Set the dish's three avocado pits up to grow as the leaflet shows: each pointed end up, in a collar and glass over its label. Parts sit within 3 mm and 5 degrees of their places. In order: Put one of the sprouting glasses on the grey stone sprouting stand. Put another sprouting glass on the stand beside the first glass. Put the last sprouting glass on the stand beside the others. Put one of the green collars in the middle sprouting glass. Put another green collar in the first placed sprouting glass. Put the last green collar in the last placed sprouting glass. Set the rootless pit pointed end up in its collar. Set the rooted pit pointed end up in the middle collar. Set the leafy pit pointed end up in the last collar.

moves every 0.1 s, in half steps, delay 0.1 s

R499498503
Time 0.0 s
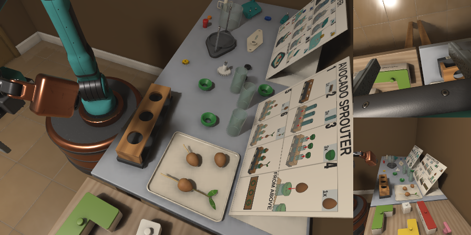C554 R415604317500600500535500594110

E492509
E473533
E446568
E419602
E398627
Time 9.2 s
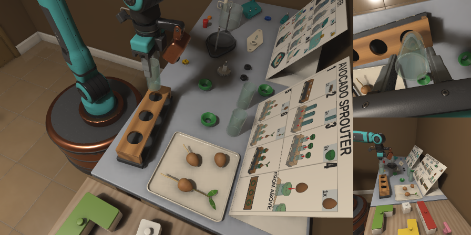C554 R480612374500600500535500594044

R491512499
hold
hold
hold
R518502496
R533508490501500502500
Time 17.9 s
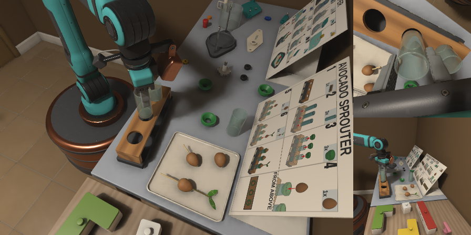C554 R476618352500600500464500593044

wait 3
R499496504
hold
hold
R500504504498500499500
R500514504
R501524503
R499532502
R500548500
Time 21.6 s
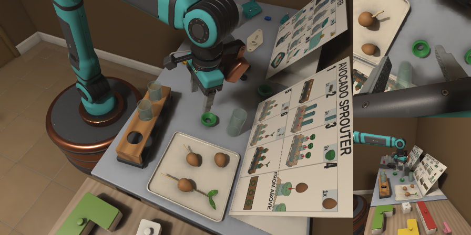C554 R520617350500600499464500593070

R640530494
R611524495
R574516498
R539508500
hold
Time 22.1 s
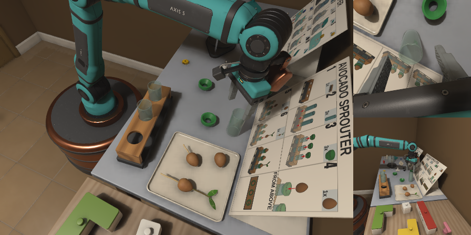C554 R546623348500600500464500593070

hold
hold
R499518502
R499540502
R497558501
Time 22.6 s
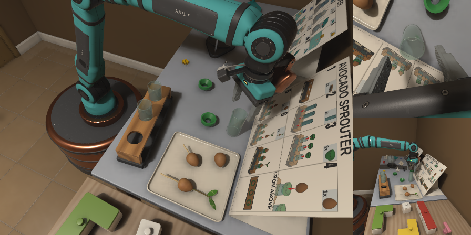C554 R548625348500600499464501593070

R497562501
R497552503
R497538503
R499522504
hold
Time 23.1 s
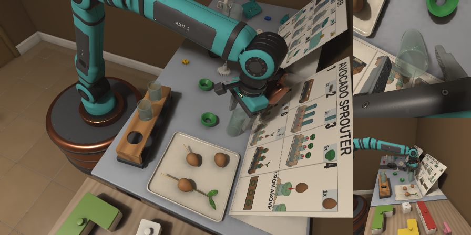C554 R548636348500600500464501593070

hold
R499498502500500500460
R497496501500500500460
R497496501500500500460
R497496501500500500460
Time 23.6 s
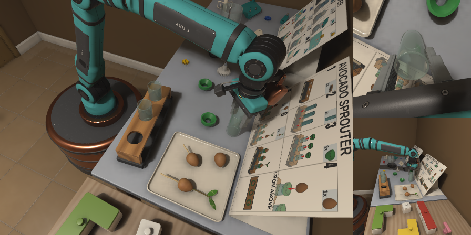C554 R548637348500600500464500593045

R499492502500500500490
R499472502500500500490
R499450502500500500490
R499434502
R499434502
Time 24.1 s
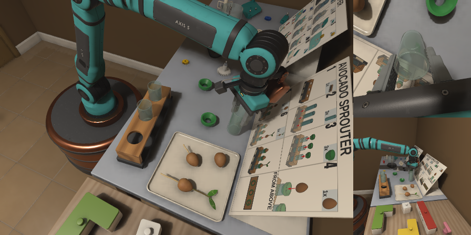C554 R548633348500600500464500593044

R499452502
hold
hold
hold
hold
R477480498
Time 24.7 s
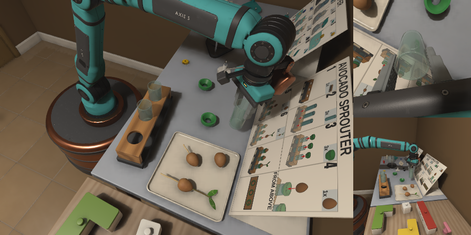C554 R548626348500600500464500593044

R453464493
R415444487
R384436479
R360440474
R346448471
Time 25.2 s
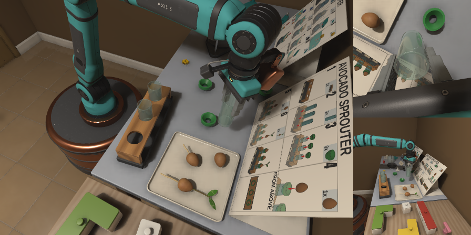C554 R538620346501600500464500593044

R342460471
R338472470
R336480469
R336488469
R336494469
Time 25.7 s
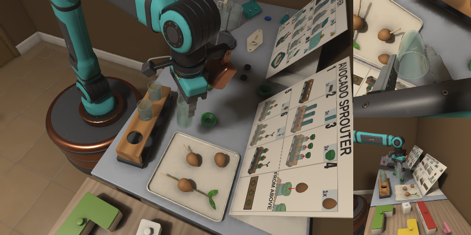C554 R506612339501600500464500593044

R341502469
R356510473
R380518477
R418526485
R452528492
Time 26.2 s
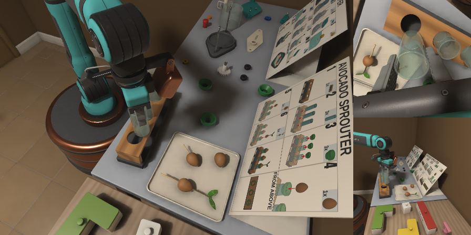C554 R474614333501600500464500593044

R479522498
hold
hold
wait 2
R499504502
R500514500
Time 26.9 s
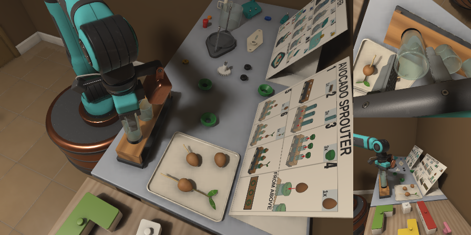C554 R470617332500600500464500593044

R500526500
R499536502
R499550502
R499560504
R499556502
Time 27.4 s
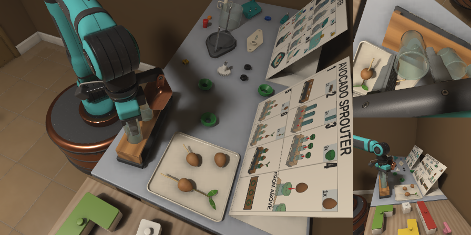C554 R470623332500600500464500593044

R499544504
hold
R497508503
hold
hold
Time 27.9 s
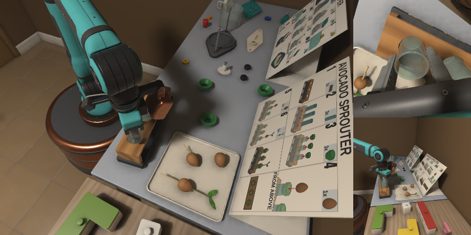C554 R470632332500600500464500593044

R499498502499500502516
hold
hold
hold
R499486502
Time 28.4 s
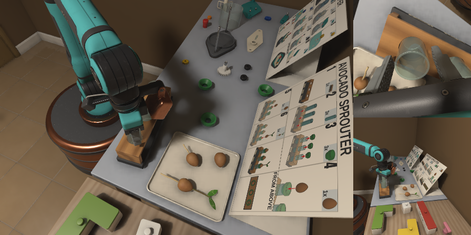C554 R470632332500600500464500593060

R499464502
R503442503
R512428509
R535428520
R570438535
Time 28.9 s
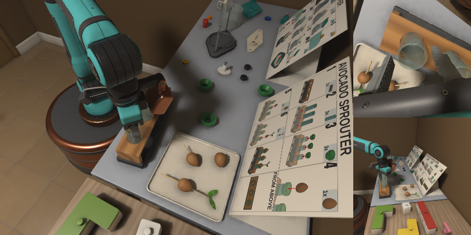C554 R471625332500600499464500593060

R602462548500500500514
R626494557
R633526562
R635552562501500498500
R631570561
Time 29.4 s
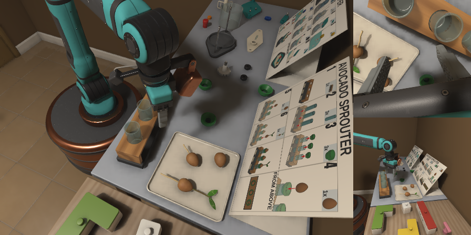C554 R487618339499600499464500593074

R627580560
R623582560
R619582559
R605572551
R583558540
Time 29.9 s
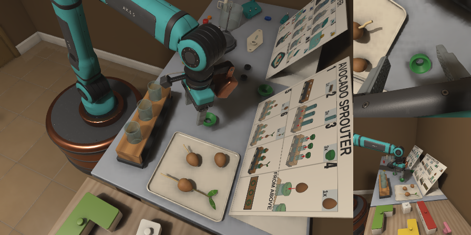C554 R516634352499600499464500593074

R556538528
R530520516
hold
hold
hold
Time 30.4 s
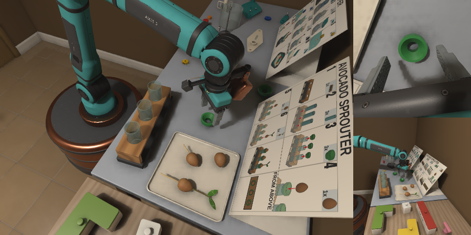C554 R528643357500600500464500593074

hold
R497514501
R497530501
R499544504
R499546504
R499538504
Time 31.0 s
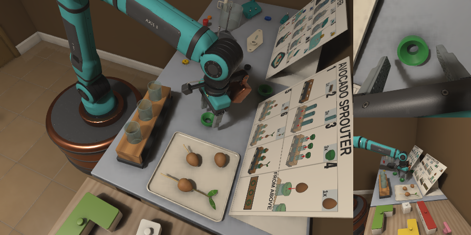C554 R528647357500600500464500593074

R499528502
hold
hold
hold
R497498503500500500460
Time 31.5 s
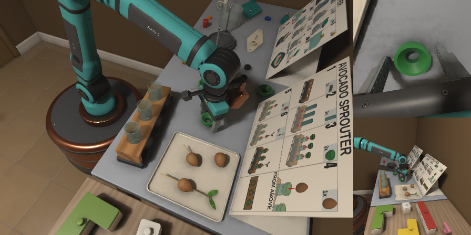C554 R528653357500600500464500593074

R497498501500500500460
R497498501500500500460
R499496502500500500490
R499492502500500500490
R499474502500500500490
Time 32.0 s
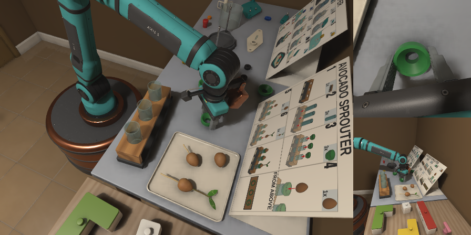C554 R528653357500600500464500593050

R499450502
R499436502
R499434502
R499454502
R499474502
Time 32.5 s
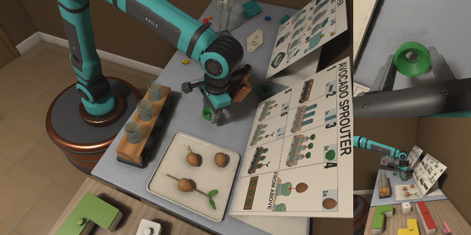C554 R528643358500600500464500593050

hold
hold
hold
R475482499
R450462496
R413434492
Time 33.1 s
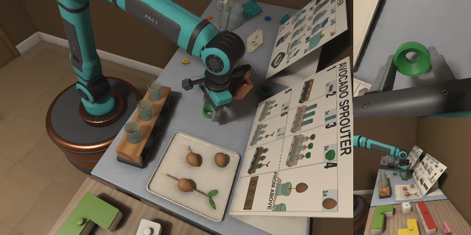C554 R527641357500600500464500593050

R386414490
R368404488
R359404487
R351414486
R347430486
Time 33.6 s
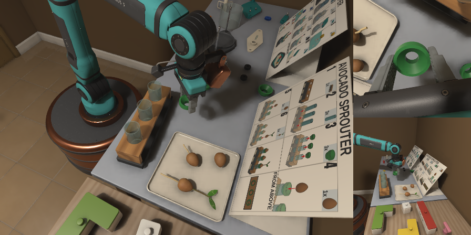C554 R509628355501600500464500593050

R355456487
R375482490
R412506494
R448520497
R475520499
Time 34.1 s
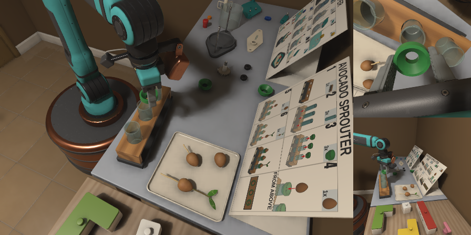C554 R479618352501600500464500593050

R491512501500500500500
hold
hold
hold
R499504502
R499510502
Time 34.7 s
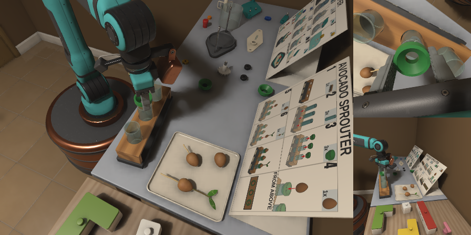C554 R476621352500600500464500593050

R499516502
R499520502
R499520504
R499518502
R499512502
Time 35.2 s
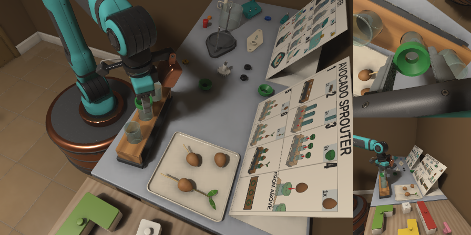C554 R476624352500600500464500593050

hold
hold
R499500504500500500516
hold
hold
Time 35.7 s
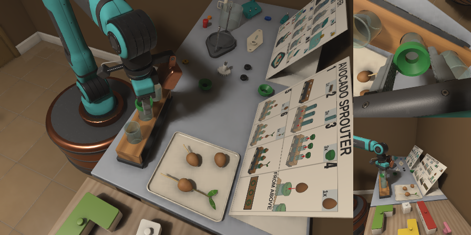C554 R476626352500600500464500593058

R497498501
R499494502
R499476502
R504452506
R518436520
R539436538498502499508
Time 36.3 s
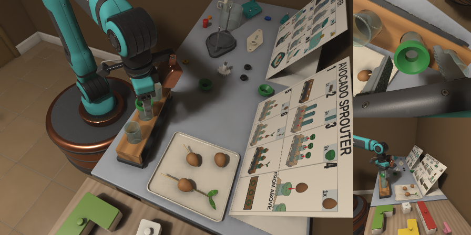C554 R476623352500600500464500593066

R569454567500506500500
R592476589500510500500
R607508602500514500500
R611536605500516500500
R609560604501516498500
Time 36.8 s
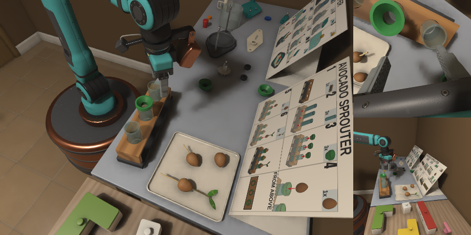C554 R490615365500600500469500595074

R607574602501516498500
R605582600501516498500
R604584599501518498500
R601582596500516498500
R596578590500512498500
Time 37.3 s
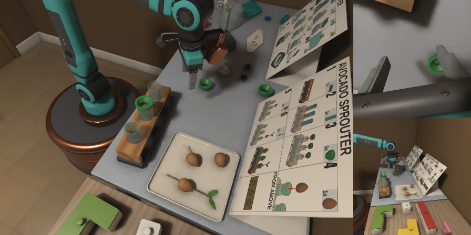C554 R510628383500600499478501598074

R578564573500508498500
R560548557
R535530536
hold
hold
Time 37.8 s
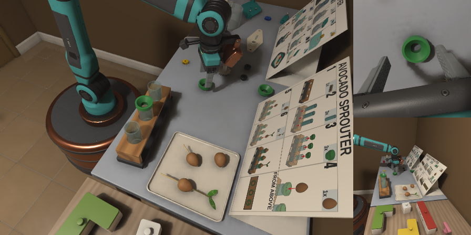C554 R527642399500600499486501599074

hold
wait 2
R498498500
R498498498
hold
hold
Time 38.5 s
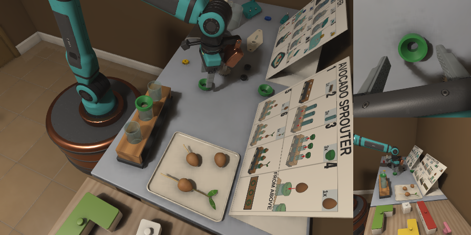C554 R528643399500600499486501599074

hold
R498514502
R498530502502500500500
R498544502
R500546502
R498538502
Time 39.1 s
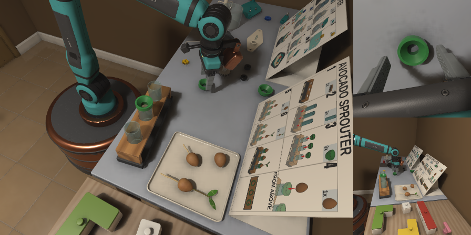C554 R528647399500600500486500599074

R497528504
R498516502
hold
hold
R498498500500500500460
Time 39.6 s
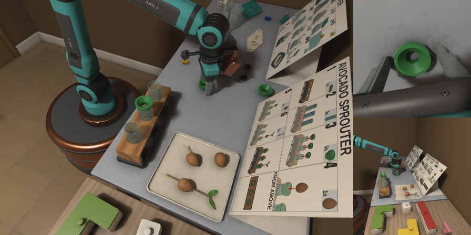C554 R528653400500600500486500599074

R498496502500500500460
R498496502500500500460
R498496502500500500490
R498494500500500500490
R500474500500500500490
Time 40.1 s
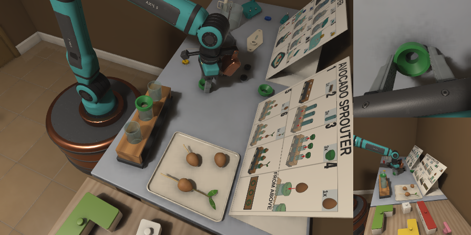C554 R528653400500600500486500599050

R500452500
R498436502
R498434502
R498452500
hold
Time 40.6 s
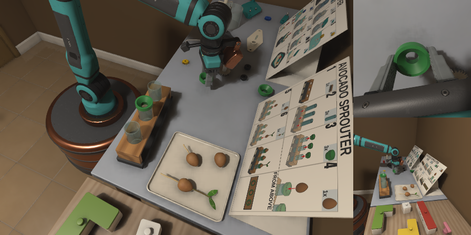C554 R528643400500600500486500599050

hold
hold
hold
R477482489
R455462475
R422434456
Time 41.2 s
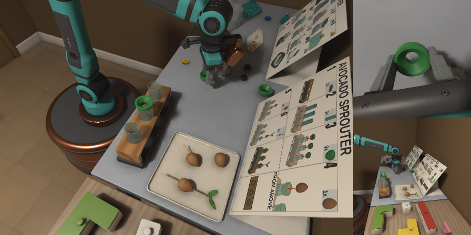C554 R528641399500600500486500599050

R399414443
R383404430
R375404427
R368414422
R366428420
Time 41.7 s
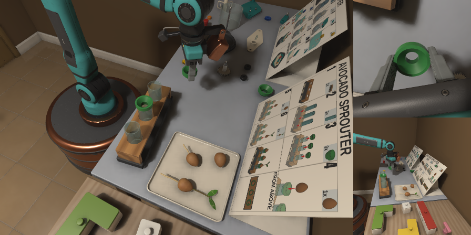C554 R509626388501600501486499599050

R374454425
R388480435
R420506454
R451520473
R477520489
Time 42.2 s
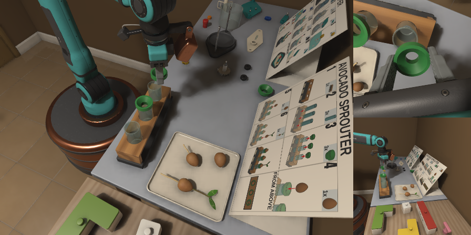C554 R485617374501600501486499599050

hold
hold
hold
hold
R500504500
R500512500500500498500
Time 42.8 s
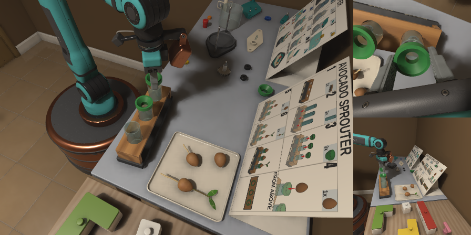C554 R482620372500600500486500599050

R500520500
R498522502
R498522502
R498518502498500500500
R498512502
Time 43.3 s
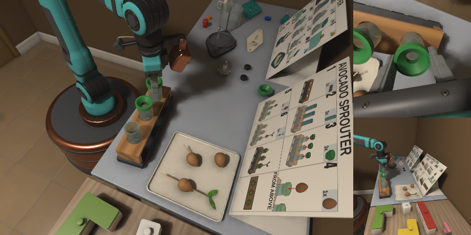C554 R482624372501600501486499599050

hold
hold
hold
R500500500500500500516
hold
hold
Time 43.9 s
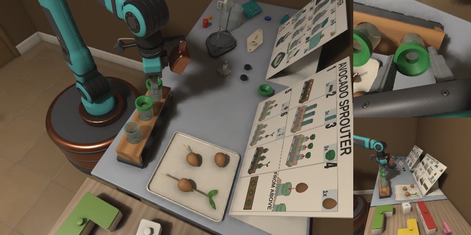C554 R482625372501600500486500599058

R498498502
R498494502
R500476502
R505454505
R525448508500498500500
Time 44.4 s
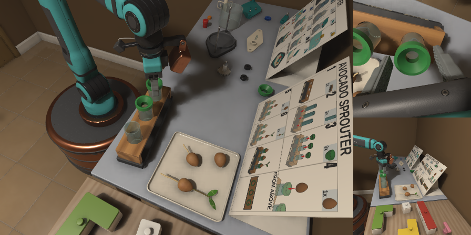C554 R483624372501600500486500599066

R551454514500494500508
R592470520500480500500
R627484528500464500500
R650498534500444500500
R662512536500430500500
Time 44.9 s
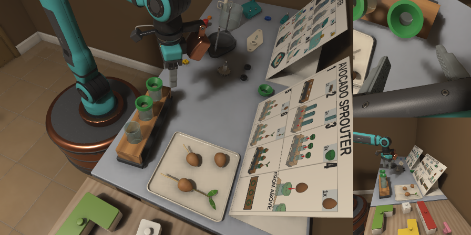C554 R498617375500600500474500596074

R665522536501420498500
R665530537501416498500
R663534537501414498500
R664534536500414500500
R663536535500414500500
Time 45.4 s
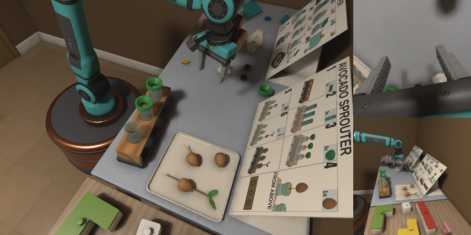C554 R531622382500600500427500568074

R663538535499414498500
R662546535501414497500
R658552536501418497500
R650560532500432500500
R635566530500448500500
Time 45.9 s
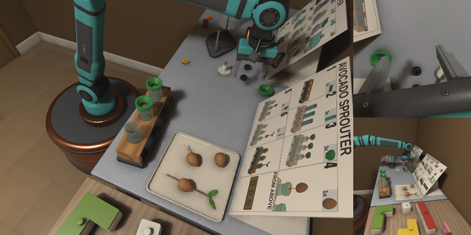C554 R564631389500600500401500515074

R607560523500468498500
R577550518
R544530511500494498500
hold
hold
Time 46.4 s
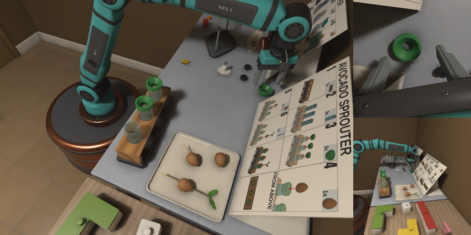C554 R583642393500600500400500496074

hold
R498498500
hold
R502508498
R506522498
R508538496
R506548498
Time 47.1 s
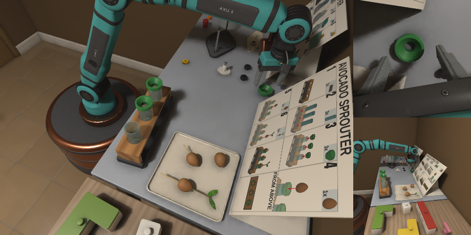C554 R584643393500600500400500496074

R502546500
R500536500
R498524500
hold
hold
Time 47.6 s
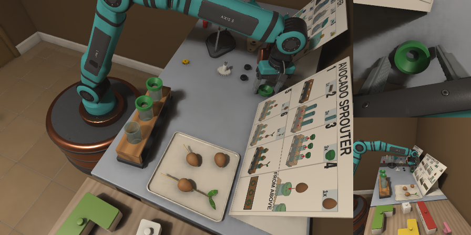C554 R585652392500600500400500496074

hold
R498498500502500500460
R498498500502500500460
R498498500500500500460
R498498500500500500490
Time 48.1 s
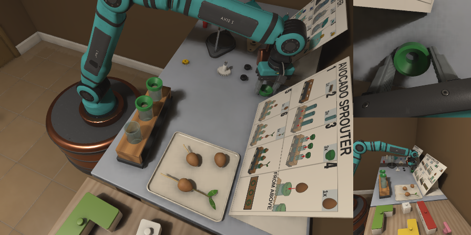C554 R585653392500600500400500496051

R498484502500500500490
R498462502500500500490
R498440500
R498432500
R498444500
